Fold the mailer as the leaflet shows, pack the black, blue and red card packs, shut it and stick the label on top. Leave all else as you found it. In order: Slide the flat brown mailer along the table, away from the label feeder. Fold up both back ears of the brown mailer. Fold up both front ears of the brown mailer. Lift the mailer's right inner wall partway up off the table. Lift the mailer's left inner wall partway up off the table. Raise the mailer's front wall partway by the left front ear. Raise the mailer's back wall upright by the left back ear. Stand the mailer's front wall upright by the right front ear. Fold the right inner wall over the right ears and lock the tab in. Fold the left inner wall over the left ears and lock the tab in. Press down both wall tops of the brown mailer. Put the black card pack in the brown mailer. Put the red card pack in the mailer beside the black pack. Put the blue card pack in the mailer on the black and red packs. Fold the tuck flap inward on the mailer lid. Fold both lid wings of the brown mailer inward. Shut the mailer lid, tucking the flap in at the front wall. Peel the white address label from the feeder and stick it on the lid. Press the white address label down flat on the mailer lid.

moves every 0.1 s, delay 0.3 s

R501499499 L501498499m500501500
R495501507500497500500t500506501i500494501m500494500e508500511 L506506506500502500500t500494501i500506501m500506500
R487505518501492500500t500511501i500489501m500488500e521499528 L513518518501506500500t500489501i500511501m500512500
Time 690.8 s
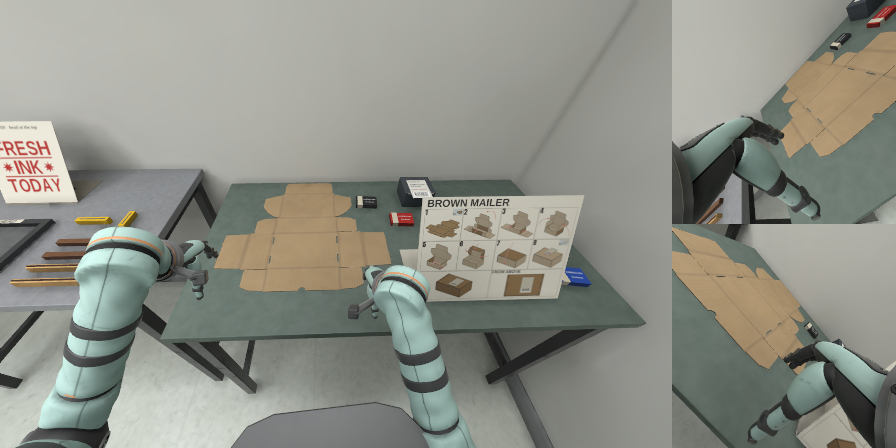C545 R517635320500600500491500600080t513490603i518589604m503590605e543630239 L428610318501600500510500400081t513510603i518411604m503410605e401617251 E495542

R482507525501489500500t500511501i500488501m500488500e529497538 L516525525501508500500t500489501i500512501m500512500
R481507527501488500500t500512500i500489500m500488500e530492542 L517526526501508501500t500488500i500511500m500512500
R481506527501488501500t500511500i500489500m500488500e530488543 L518526526501508501500t500488500i500511500m500512500
R481506526501488501500t500512500i500489500m500488500e527484544 L518526525502508500500t500488500i500511500m500512500
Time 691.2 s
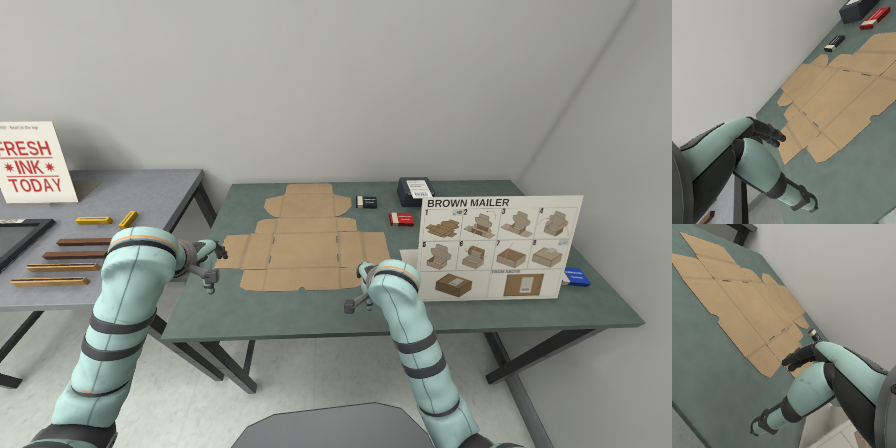C545 R513637326501600501483500598071t513497605i518581606m503582605e548630246 L431616324501600500504500400072t513503605i518419606m503419605e403618251 E495542

R481507525501488501500t500513500i500489500m500488500e518483539 L517526525502508500500t500488500i500511500m500512500
R481507526501488501500t500511500i500489500m500489500e506484532 L517525526502508500500t500489500i500511500m500511500
R481507526501488501500t500509500i500494500m500495500e499485528 L517526526502508500500t500491500i500506500m500505500
R480508526501488501500t500503500i500495500m500495500 L517526526502508500500t500497500i500505500m500504500
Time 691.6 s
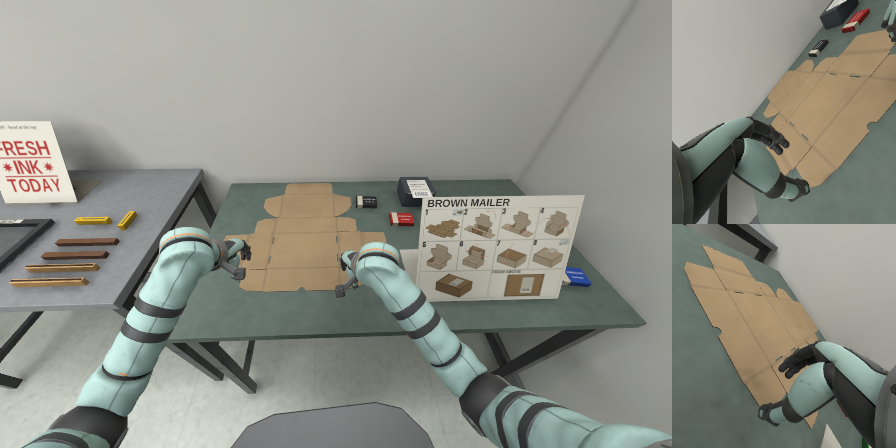C545 R504641337501600502465499594044t513510605i518567606m503567605e560625264 L439628335500600501492501400044t513489605i518433606m504433605e405618253 E495542

R482512523502489501500t500499500m500499500 L515528523501508499500t500501500i500502500m500501500
R486517519502491501500t501506498i500493498m500496499 L513531520501507499500t500494498i500507498m500504499
R490520512501494500500t500502500i500499500m500499500e496491512 L509530513501504500500t500498500i500501500m500501500
R496521504t500506499i500497499m500498499e500495506 L505528505501502500500t500494499i500504499m500502499
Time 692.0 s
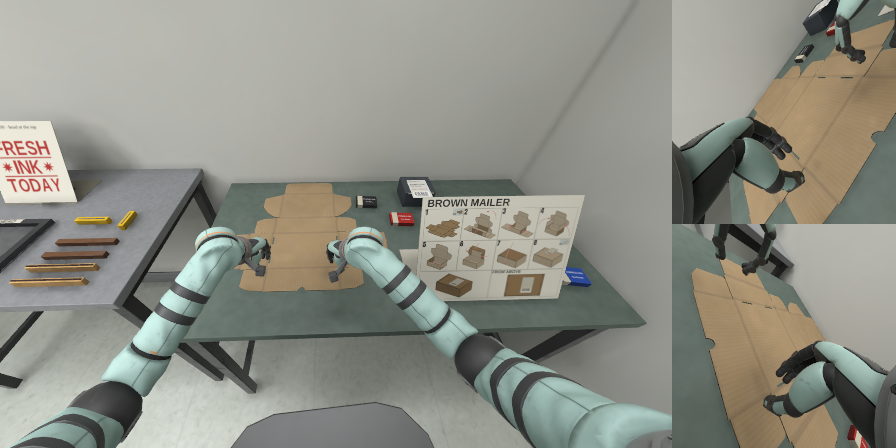C545 R496644348501600502451498587027t513519605i518559606m503560605e560618277 L445639346499600502481502402028t513481605i518441606m504440605e409617259 E495542

R500515499t500499501i500503501m500501501 L501519501t500501501i500497501m500499501
Rm500501500 L500507499m500499500
hold
Rt500499500i500501500 Lt500501500i500499500
